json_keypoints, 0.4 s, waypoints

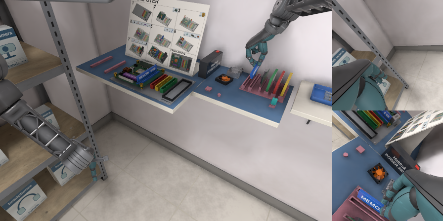R 438 -523 984, 1 -33 -94, 43 85 -30, 0, tips 18 40 123, 24 56 126, 6 54 124, -10 43 56. L 76 109 632, -1 0 -100, -88 -48 1, 96, tips 15 12 123, 21 -106 124, 4 -106 125, -13 -107 122. Camera -372 -267 1364, 76 11 -64, 15 -99 0
{"right": {"points": [436.7, -483.3, 1097.5, 433.3, -531.6, 987.2, 442.0, -514.6, 981.3], "thumb": [18.4, 40.2, 123.3], "index": [24.0, 55.7, 125.8], "middle": [6.1, 53.8, 124.0], "ring": [-10.0, 42.8, 55.9]}, "left": {"points": [77.3, 109.4, 752.1, 25.5, 81.5, 632.5, 127.3, 137.1, 631.7], "thumb": [15.0, 12.0, 123.1], "index": [21.1, -105.7, 124.2], "middle": [4.0, -106.2, 125.3], "ring": [-12.6, -106.9, 121.5]}}

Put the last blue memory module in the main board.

{"right": {"points": [429.6, -399.5, 1158.1, 425.3, -443.8, 1046.2, 434.1, -426.7, 1040.9], "thumb": [22.5, 86.7, 89.5], "index": [17.3, 27.5, 109.6], "middle": [4.2, 30.8, 109.0]}, "left": {"points": [75.8, 111.3, 751.9, 23.8, 83.7, 632.3, 125.7, 139.3, 631.5]}}
